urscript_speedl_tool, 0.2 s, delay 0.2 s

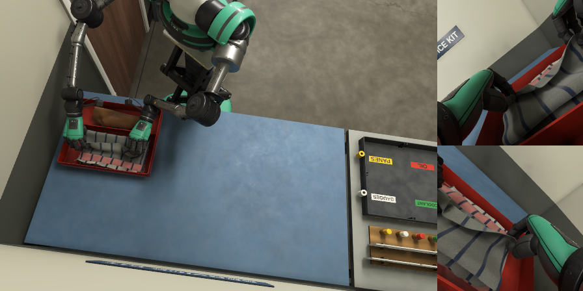R -486 1202 446, 0 96 -27, 2 -27 -96, 0, tips 14 45 121, 21 54 125, 4 56 124, -12 51 122, -28 53 109. L -281 1207 429, -20 78 -60, 24 63 74, 0, tips 16 -45 122, 20 -57 125, 4 -57 125, -13 -52 122, -28 -54 109. Base. Camera 2083, 6 93 36, 100 -7 0

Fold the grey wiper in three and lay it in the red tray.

speedl(in_tool([-0.002, 0.008, 0.010, 0.29, -0.02, -0.01]), a=5) # right
rq_move(255) # right
set_thumb([0.000, 0.000, 0.000]) # right
set_index([0.000, 0.000, 0.000]) # right
set_middle([0.000, 0.000, 0.000]) # right
set_ring([0.000, 0.000, 0.000]) # right
set_little([0.000, 0.000, 0.000]) # right
speedl(in_tool([0.000, 0.006, 0.009, -0.11, 0.01, -0.01]), a=5) # left
rq_move(255) # left
set_thumb([0.000, 0.000, 0.000]) # left
set_index([0.000, 0.000, 0.000]) # left
set_middle([0.000, 0.000, 0.000]) # left
set_ring([0.000, 0.000, 0.000]) # left
set_little([0.000, 0.000, 0.000]) # left
set_base([0.000, 0.000, 0.00])
